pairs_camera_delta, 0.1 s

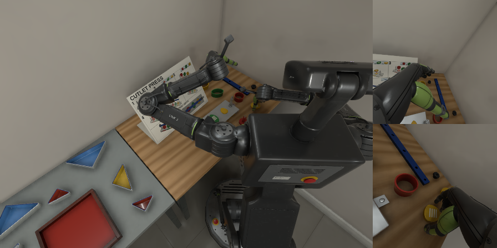R 409 -118 1111, 5 57 82, 40 -76 51, 41, tips 15 8 125, 15 86 126, 6 44 74, -9 40 66, -21 39 60. L 174 -296 849, 66 -17 73, 68 54 -49, 96, tips 15 12 123, 21 -106 124, 4 -106 125, -13 -107 122, -28 -104 102. Base. Camera 886, -6 -58 -81

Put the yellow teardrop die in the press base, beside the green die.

R: position x=+1 y=+4 z=+5 grip=-1 thumb thumb_x=+0 thumb_y=+0 thumb_z=+0 index index_x=+0 index_y=+0 index_z=+0 middle middle_x=+0 middle_y=+0 middle_z=+0 ring ring_x=+0 ring_y=+0 ring_z=+0 little little_x=+0 little_y=+0 little_z=+0 | L: position x=+0 y=+0 z=+0 rotation rx=+0.1 ry=-0.1 rz=+0.0 | base forward=+0 left=+0 turn_left=+0.0
